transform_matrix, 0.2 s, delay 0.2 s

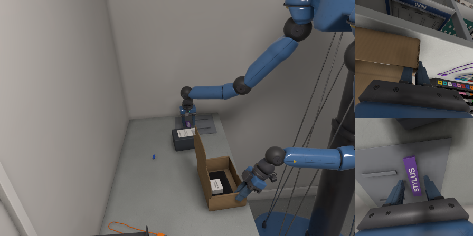R 558 -487 35, -1 -14 -99, 100 2 -1, 51. L 431 173 61, 62 3 -79, -5 100 0, 13. Base. Camera 678 952 885, -3 -87 -49, -99 8 -8
right matrix: -0.024 1.000 -0.006 0.558 0.990 0.023 -0.143 -0.487 -0.142 -0.009 -0.990 0.035; gripper: 0.051
left matrix: -0.787 -0.047 0.615 0.431 -0.036 0.999 0.030 0.173 -0.616 0.001 -0.788 0.061; gripper: 0.013
base: 0.000 0.000 0.000

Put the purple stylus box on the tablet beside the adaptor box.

right matrix: -0.022 1.000 0.003 0.559 0.989 0.023 -0.145 -0.487 -0.145 0.000 -0.989 0.022; gripper: 0.041
left matrix: -0.788 -0.048 0.613 0.431 -0.036 0.999 0.033 0.173 -0.614 0.004 -0.789 0.057; gripper: 0.010
